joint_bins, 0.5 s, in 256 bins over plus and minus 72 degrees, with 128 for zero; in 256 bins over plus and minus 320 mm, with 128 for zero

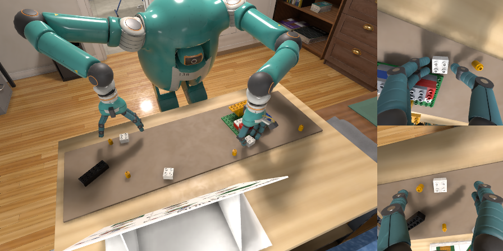R joints 92 117 -76 133 98 -70 -40, 346 -390 842, 1 0 -100, 20 98 1, 126, tips 0 -75 146, 12 74 147, -12 73 147. L joints 106 33 -66 74 -98 94 -14, 572 22 814, -1 1 -100, 24 -97 -1, 41, tips 0 30 145, 12 -28 147, -12 -28 146. Torso joints 377. Base. Camera 1004 -380 1436, -67 26 -70, 41 91 -5

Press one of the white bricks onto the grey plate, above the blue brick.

128 128 128 128 128 128 128 205 128 135 128 128 121 128 128 121 128 128 128 128 127 128 128 128 28 128 124 128 128 131 128 128 131 128 128 128 128 128
